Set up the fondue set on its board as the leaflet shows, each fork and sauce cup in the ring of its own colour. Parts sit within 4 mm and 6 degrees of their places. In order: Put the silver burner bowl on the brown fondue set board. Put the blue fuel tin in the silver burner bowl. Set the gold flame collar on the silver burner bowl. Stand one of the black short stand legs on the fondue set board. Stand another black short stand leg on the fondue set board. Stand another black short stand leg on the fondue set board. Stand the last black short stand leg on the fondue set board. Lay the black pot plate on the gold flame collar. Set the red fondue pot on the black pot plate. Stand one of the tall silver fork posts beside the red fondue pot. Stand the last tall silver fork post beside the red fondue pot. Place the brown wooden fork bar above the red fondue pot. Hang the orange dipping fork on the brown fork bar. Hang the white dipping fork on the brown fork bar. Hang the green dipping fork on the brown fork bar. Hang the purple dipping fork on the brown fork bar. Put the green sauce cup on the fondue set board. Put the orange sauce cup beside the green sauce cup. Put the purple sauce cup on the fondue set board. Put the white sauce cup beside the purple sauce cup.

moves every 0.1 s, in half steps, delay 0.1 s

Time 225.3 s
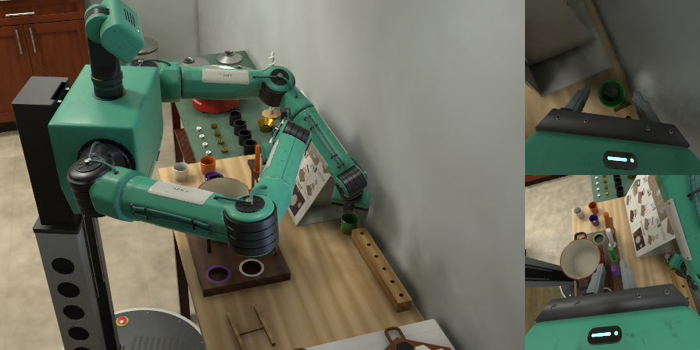C535 R519739603483577562596499528028e503691480 L581806632514588545596499471080e518714669

L497534501
L497518501
hold
hold
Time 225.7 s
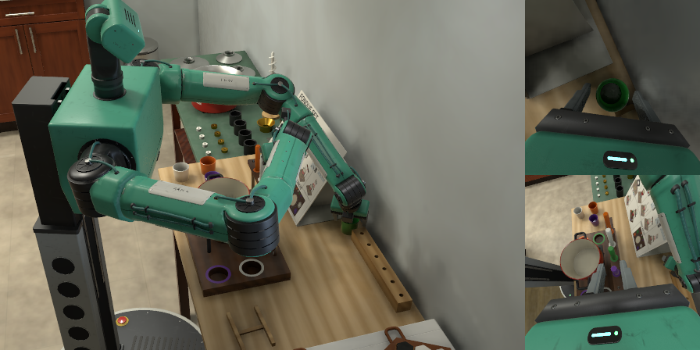C535 R519739603483577562596500528028e503691480 L581814632514589544596499471080e517719667

L500498500500500500473
hold
L497498501
hold
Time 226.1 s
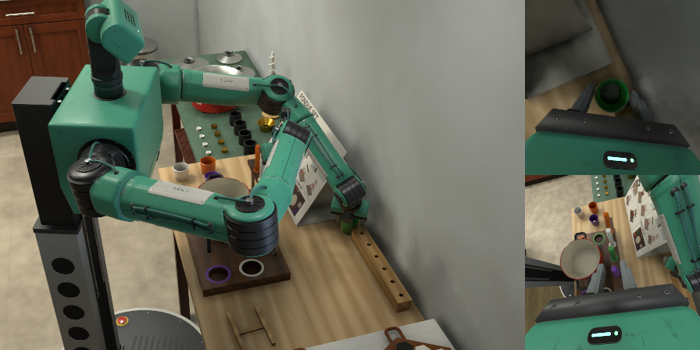C535 R519739603483577562596500528028e503691480 L582814632514589544596499471056e517719667

hold
hold
L498480499
L498458496
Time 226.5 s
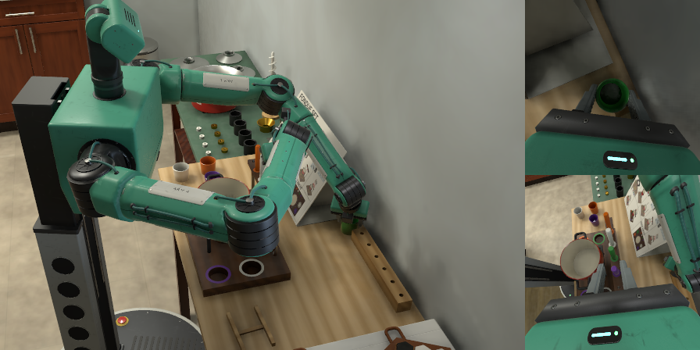C535 R519739603483577562596500528028e503691480 L581814632514589544596499471056e517719667

L498430492e503454507
L495408490500502500500
L495392490500504500500
L492390490499506502500
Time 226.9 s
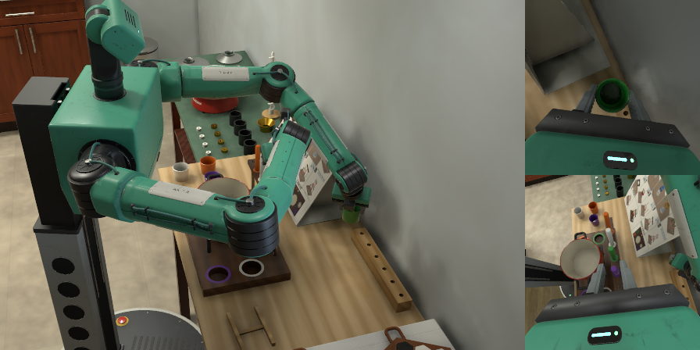C535 R519739603482577562596500528028e503691480 L581798630515589544595499469056e518710670

L487390494498510503500e495434518
L482390495498514503500
L477390500498518503500
L472392504497524505500
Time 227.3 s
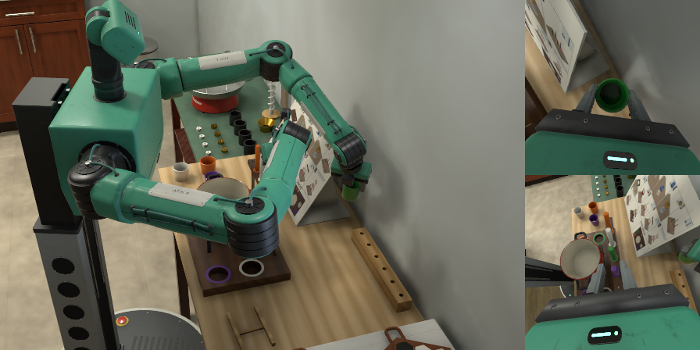C535 R519739603482577562596500528028e503692480 L578774628518590541592500461056e516695676

L462398512495530508500e475442551
L451404519494536510500e467442560
L439416525494546510500
L429430533493554512500
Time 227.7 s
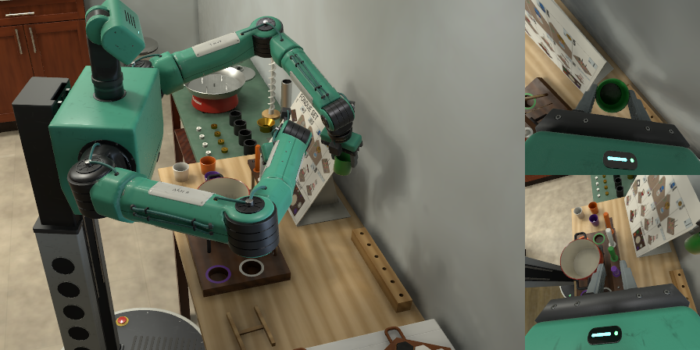C535 R519740603482577562596500528028e503691480 L569752631522592532579502439056e510682688

L421446543490560515500
L415464548489564517500
L413484549490564515500e428510599
L411498551490564515500e425520592
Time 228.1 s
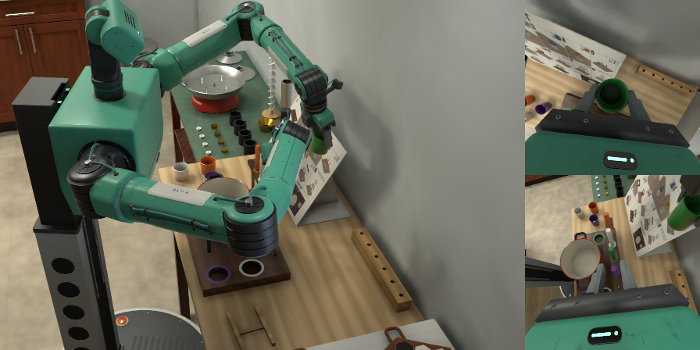C535 R519739603483577562596500528028e503691480 L552742640523596515544503410056e496678710

L410508552490566515500e420532589
L409516554490566512500e413540585
L412524553491564504500e404546581
L413530552491564492500e388554581
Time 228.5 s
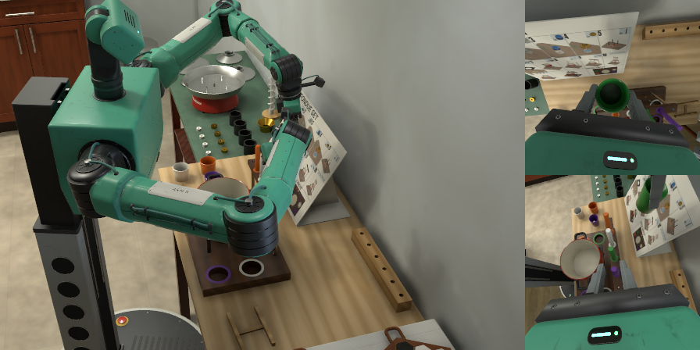C535 R519739603483577562596500528028e503691480 L534745652519598498496499400056e478684731

L413534549490564486500e373558574
L411538543490564486500e370558560
L413544537490564486500
L412550532490564486500
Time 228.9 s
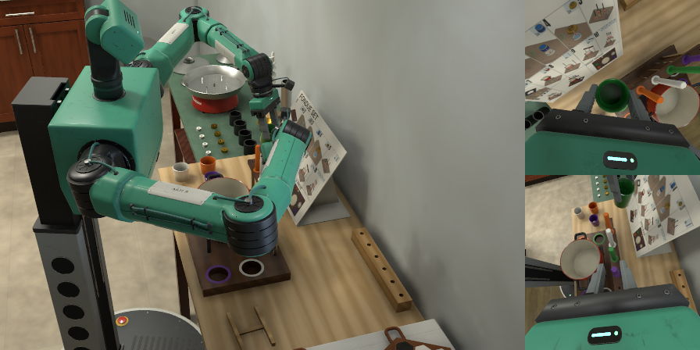C535 R519739603483577561596500528028e503691480 L515753663523595480449494414056e450697747

L415560522491560487500
L419568513492556486500
L423576501493550489500e413526502
L430580491494544491500e443518500
